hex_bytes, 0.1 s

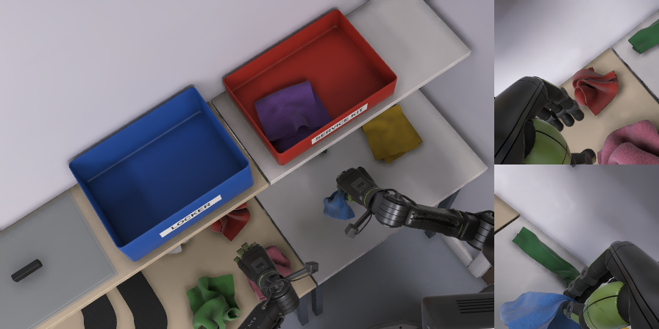R 87 1744 612, -14 97 20, -58 -24 78, 1, tips 14 35 125, 21 51 126, 4 51 126, -13 48 122, -28 49 109. L -141 1789 440, -12 98 17, 53 21 -82, 36, tips 15 -21 124, 21 -72 125, 4 -73 125, -12 -73 121, -28 -75 109. Base. Camera 1932, -9 92 37, 100 10 0

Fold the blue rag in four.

800800800800800800FFF8008008008008008008008008008008008008008008008008008008008008009E4800800800800800800800800800800800800800800800800800800
